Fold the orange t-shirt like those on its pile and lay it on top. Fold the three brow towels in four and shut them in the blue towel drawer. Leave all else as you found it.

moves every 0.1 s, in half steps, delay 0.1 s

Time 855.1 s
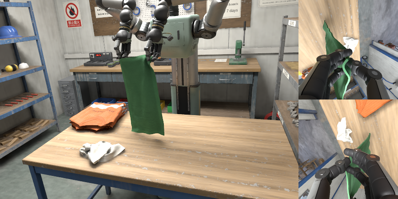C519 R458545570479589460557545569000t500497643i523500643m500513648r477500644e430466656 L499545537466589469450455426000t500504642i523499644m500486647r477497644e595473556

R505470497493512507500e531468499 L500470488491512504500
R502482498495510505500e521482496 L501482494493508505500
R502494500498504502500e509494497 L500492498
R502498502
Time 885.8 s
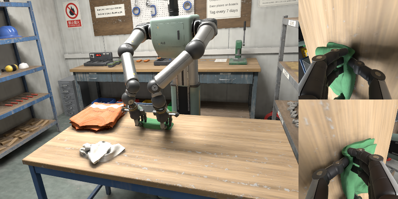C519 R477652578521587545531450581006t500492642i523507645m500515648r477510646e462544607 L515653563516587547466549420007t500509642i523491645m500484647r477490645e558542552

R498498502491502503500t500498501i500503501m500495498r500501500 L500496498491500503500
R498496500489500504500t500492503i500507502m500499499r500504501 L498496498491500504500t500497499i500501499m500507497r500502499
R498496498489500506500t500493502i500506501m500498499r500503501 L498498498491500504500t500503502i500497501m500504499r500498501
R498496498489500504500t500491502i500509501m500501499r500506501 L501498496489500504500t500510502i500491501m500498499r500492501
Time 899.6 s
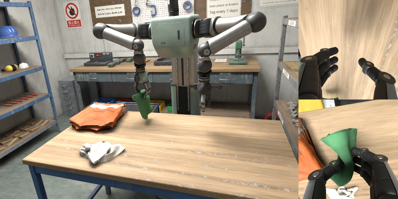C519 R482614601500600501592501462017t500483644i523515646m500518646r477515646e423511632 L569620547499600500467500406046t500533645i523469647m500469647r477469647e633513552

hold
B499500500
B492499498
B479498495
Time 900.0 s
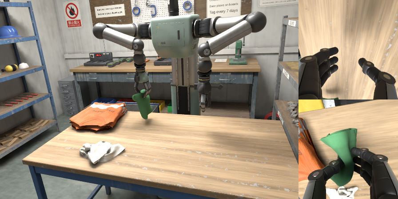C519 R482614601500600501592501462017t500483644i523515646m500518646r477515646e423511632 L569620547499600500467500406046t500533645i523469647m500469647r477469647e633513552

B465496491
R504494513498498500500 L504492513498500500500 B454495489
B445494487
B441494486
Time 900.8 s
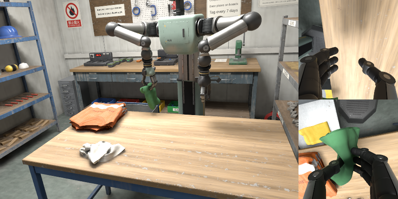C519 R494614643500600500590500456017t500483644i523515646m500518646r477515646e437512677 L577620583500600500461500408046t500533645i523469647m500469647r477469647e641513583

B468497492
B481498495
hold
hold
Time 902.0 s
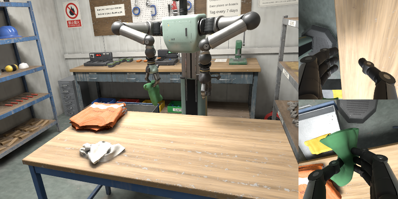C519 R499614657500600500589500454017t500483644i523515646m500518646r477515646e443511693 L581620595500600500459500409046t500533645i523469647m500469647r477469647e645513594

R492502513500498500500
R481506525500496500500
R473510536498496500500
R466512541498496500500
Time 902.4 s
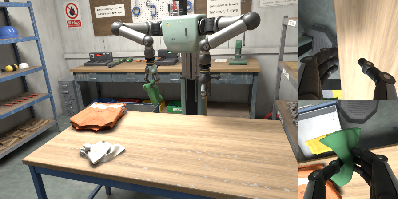C519 R497615659500600501590500456017t500483644i523515646m500518646r477515646e441512695 L580620595500600500459500409046t500533645i523469647m500469647r477469647e645513594

R462514544500496500500
R459516545500496500500
R455518549500494500500
R454518553e476508567
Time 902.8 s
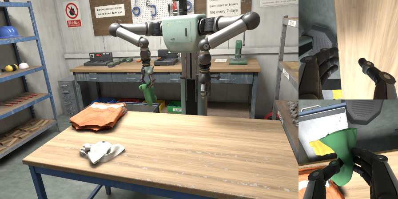C519 R489618668500600500591500458017t500483644i523515646m500518646r477515646e435514707 L580620595500600500459500409046t500533645i523469647m500469647r477469647e645513594

R454518555500496502500e477502569
R454518553500494502500
R457518549500494500500
R459516547500496500500
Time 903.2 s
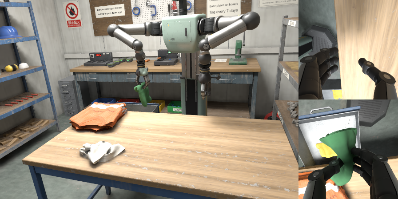C519 R478622679500600500593500462017t500483644i523515646m500518646r477515646e430516722 L580620595500600500459500409046t500533645i523469647m500469647r477469647e645513594

R462514542500496500500
R469512535500494500500
R475510528
R482506521500496502500
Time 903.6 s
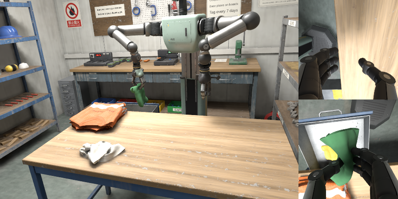C519 R470626688500600500594500465017t500483644i523515646m500518646r477515646e428519737 L580620595500600500459500409046t500533645i523469647m500469647r477469647e645513594

R492502513
hold
hold
hold
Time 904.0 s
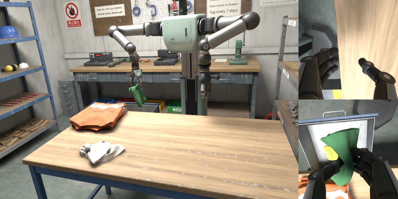C519 R468627690500600500594500467017t500483644i523515646m500518646r477515646e428519741 L580620595500600500459500409046t500533645i523469647m500469647r477469647e645513594

hold
hold
hold
R500498500
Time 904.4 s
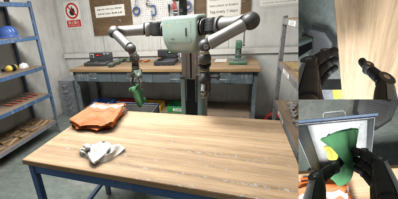C519 R468627690500600500594500467017t500483644i523515646m500518646r477515646e428519741 L580620595500600500459500409046t500533645i523469647m500469647r477469647e645513594

hold
hold
hold
R502500502
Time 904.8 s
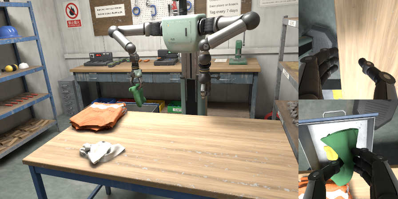C519 R468627690500600500594500467017t500483644i523515646m500518646r477515646e428519741 L580620595500600500459500409046t500533645i523469647m500469647r477469647e645513594

hold
hold
hold
hold
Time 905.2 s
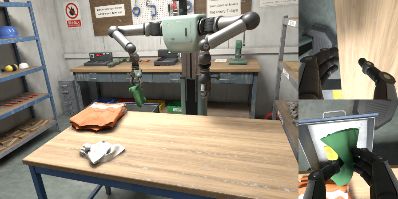C519 R468627690500600500594500467017t500483644i523515646m500518646r477515646e428519741 L580620595500600500459500409046t500533645i523469647m500469647r477469647e645513594

hold
R502514502502498498500
R503534505
R505550507504500499500e501538486
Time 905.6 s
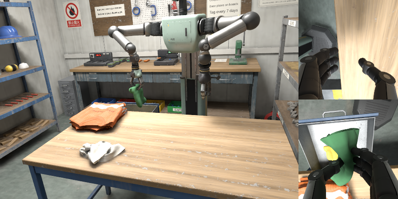C519 R468628690500600501594500467017t500483644i523515646m500518646r477515646e428520740 L580620595500600500459500409046t500533645i523469647m500469647r477469647e645513594

R505558507504500499500
R505566507504500499500
R505570507504500499500
R504570509
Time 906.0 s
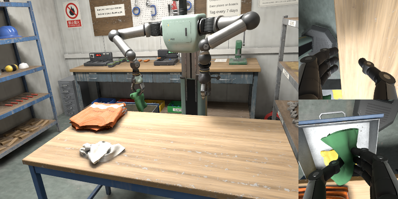C519 R468641691501600504594500467017t500483644i523515646m500518646r477515646e429528736 L580620595500600500459500409046t500533645i523469647m500469647r477469647e645513594

R504570509502500498500
R504564509504500499500e507532473
R503556509504500499500e508534481
R496552509502498498500e509538496
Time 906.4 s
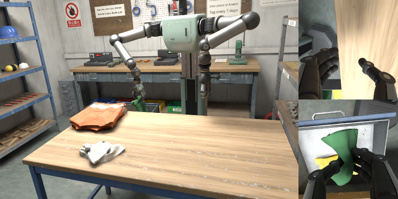C519 R469656693502600507594500467017t500483644i523515646m500518646r477515646e430537731 L580620595500600500459500409046t500533645i523469647m500469647r477469647e645513594

R492546511502500498500e508534501
R483542513504500499500
R475540512504500499500
R469540513504500499500
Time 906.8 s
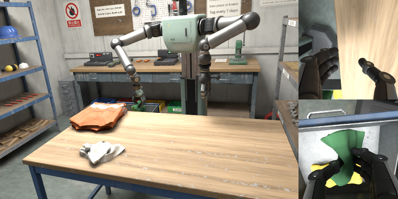C519 R467667695503599510594500467017t500483644i523515646m500518646r477515645e432544731 L580620595500600500459500409046t500533645i523469647m500469647r477469647e645513594

R467538514504500499500
R465534514502500498500
R465530514502500498500
R465528516
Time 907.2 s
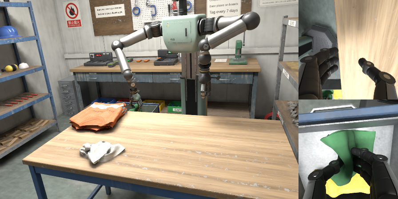C519 R460676698505599514594500467017t500483644i523515646m500518646r477515645e433547730 L580620595500600500459500409046t500533645i523469647m500469647r477469647e645513594

R462528518
R458526519
R456524518
R456522516e506518513
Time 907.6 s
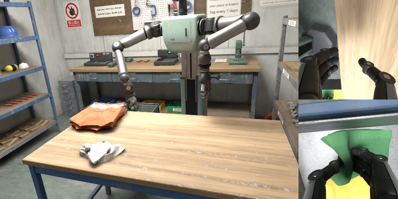C519 R452682701505599514594500467017t500483644i523515646m500518646r477515645e433549732 L580620595500600500459500409046t500533645i523469647m500469647r477469647e645513594

R460522517
R469520517
R476516510
R485514505
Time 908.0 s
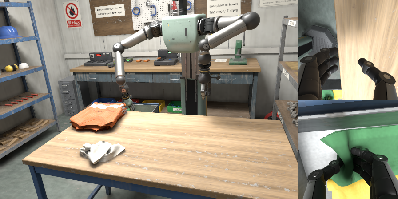C519 R443687705505599514594500467017t500483644i523515645m500518646r477515645e434552734 L580620595500600500459500409046t500533645i523469647m500469647r477469647e645513594

R491514504
R495512503
R497510504
hold
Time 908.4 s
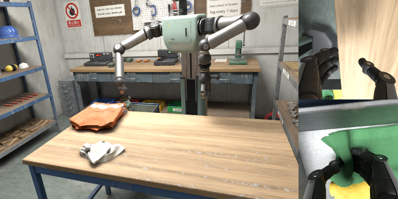C519 R440690705505599514594500467017t500483644i523515645m500518646r477515645e435554734 L580620595500600500459500409046t500533645i523469647m500469647r477469647e645513594

hold
hold
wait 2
R498504502502500500500i500496499
Rt500507498i500498500m500495499r500498500
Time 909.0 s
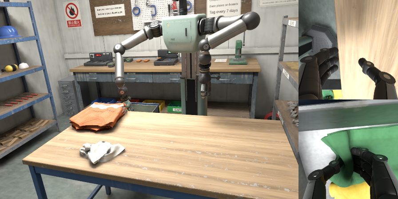C519 R440691705505599514594499467017t500483644i523515645m500517646r477514645e435554734 L580620595500600500459500409046t500533645i523469647m500469647r477469647e645513594

R497504504t500499500i500503501m500501500r500503501
R495504505t500496501i500504501m500502500r500505501
Rt500492500i500508500m500506500r500509501
R497504504t500496500i500505500m500502500r500506501
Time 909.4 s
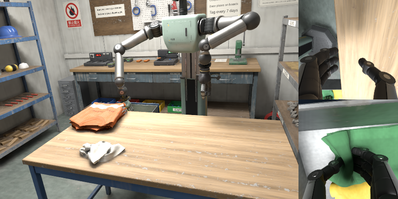C519 R439691706506599514594500467020t500481644i523517646m500519646r477516645e435554733 L580620595500600500459500409046t500533645i523469647m500469647r477469647e645513594

R497504504t500493501i500507500m500505501r500509502
Ri500506500r500508502
R499504504t500491501i500509500m500508500r500512502
R499504504t500494500i500506500m500506500r500510502
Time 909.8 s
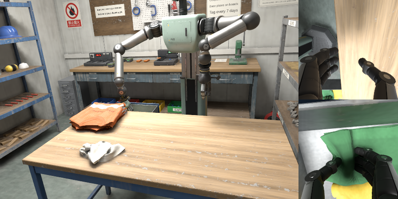C519 R439691706505599515594500467030t500475645i523524646m500523647r477521645e435554733 L580620595500600500459500409046t500533645i523469647m500469647r477469647e645513594

R499504504t500491500i500508500m500508500r500513502
R499504504i500504500m500506500r500511502
R499504504t500490500m500509500r500514501
R500504502r500513501
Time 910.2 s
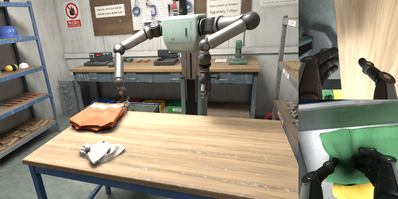C519 R438691706505599514594500467044t500468645i523531646m500530646r477528646e435554734 L580620595500600500459500409046t500533645i523469647m500469647r477469647e645513594

R500504502t500490499i500503500m500510500r500516500
R499504504i500503500m500508500
R497504504t500490499i500507500m500510500r500515500
Rt500491500i500507500m500508500r500513500
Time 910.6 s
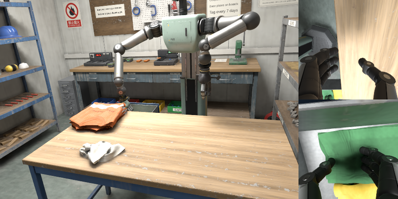C519 R437691706505599514594500467060t500460644i523534646m500538646r477538646e435554734 L580620595500600500459500409046t500533645i523469647m500469647r477469647e645513594

R500502502t500491500i500509500m500509500r500513500
R500502502t500492500i500508500m500508500r500511500
Rt500494500i500505500m500506500r500509500
R502500502t500500501i500502500m500504500r500507500
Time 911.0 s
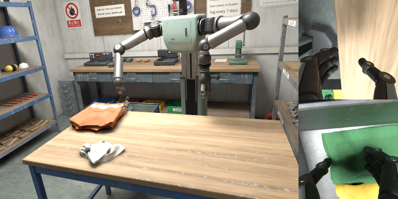C519 R436691707506599514594499467078t500451644i523543646m500547646r477548646e435554734 L580620595500600500459500409046t500533645i523469647m500469647r477469647e645513594

R502486500t500507501i500497500m500498501r500499501
R502470498t500513501i500493500m500493501r500492501
R501462496t500517500i500491500m500489501r500488501
R503458494t500513499m500491500r500490500
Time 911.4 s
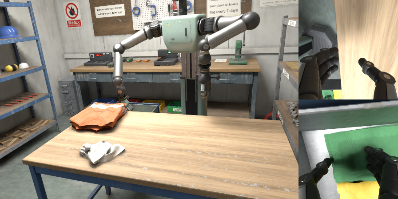C519 R436688706506599515594500467076t500454645i523543646m500548647r477550646e434552735 L580620595500600500459500409046t500533645i523469647m500469647r477469647e645513594

R510452492498496502500t500496500i500504500m500499500r500498500
R516444489493494503500t500494500i500504500m500500499r500499500e486462520
R520440489493492503500t500492500m500502500
R520442489494492501500t500498500i500499500m500499500r500498500
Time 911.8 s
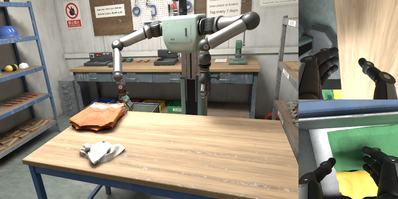C519 R438678704504599512595500469064t500460645i523540646m500541647r477542647e432545739 L580620595500600500459500409046t500533645i523469647m500469647r477469647e645513594

R521442487494492501500i500499500
R519442487494492501500t500502500i500498500m500498500
R521442487494492501500i500499500m500499500
R520442489494494501500t500506500i500497500m500497500r500497500
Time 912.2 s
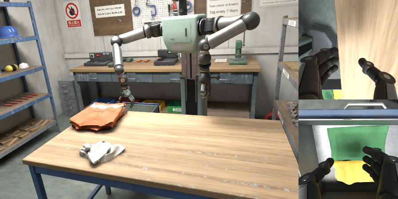C519 R442665701502600508597500475065t500458645i523540646m500541647r477540647e430538746 L580620595500600500459500409046t500533645i523469647m500469647r477469647e645513594

R521442487493494503500t500503500
R519442487493492503500t500503500i500498500m500498500r500498500
R520442489494492501500t500507499i500496500m500496500r500496500
R518446489494492501500t500501500i500497500m500497500r500497500e500478512
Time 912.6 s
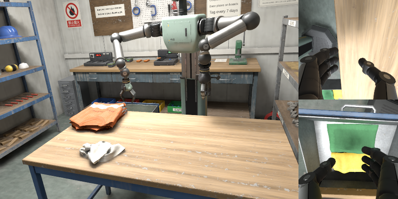C519 R446653698500600503598500481059t500462645i523538646m500538647r477538647e430533752 L580620595500600500459500409046t500533645i523469647m500469647r477469647e645513594

R511468494t500504500e499486504
R504488499t500498500e498492500
hold
Rt500498500
